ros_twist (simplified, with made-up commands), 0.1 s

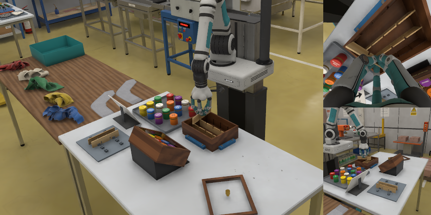R 365 127 119, -1 0 -100, 99 -16 -1, 5, tips 0 -8 146, 9 -2 147, 5 8 147, -9 10 146, -13 -2 146. Base. Camera 1522 1267 1044, -55 -69 -48, -75 66 -10

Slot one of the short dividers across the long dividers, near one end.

twist: {linear: {x: 0.002, y: 0.001, z: -0.019}, angular: {x: 0.05, y: 0.08, z: 0.00}}
gripper: {position: 0.000}
thumb: {thumb_x: 0.000, thumb_y: 0.000, thumb_z: 0.000}
index: {index_x: 0.000, index_y: 0.000, index_z: 0.000}
middle: {middle_x: 0.000, middle_y: 0.000, middle_z: 0.000}
ring: {ring_x: 0.000, ring_y: 0.000, ring_z: 0.000}
little: {little_x: 0.000, little_y: 0.000, little_z: 0.000}
cmd_vel: {linear: {x: 0.000, y: 0.000}, angular: {z: 0.00}}
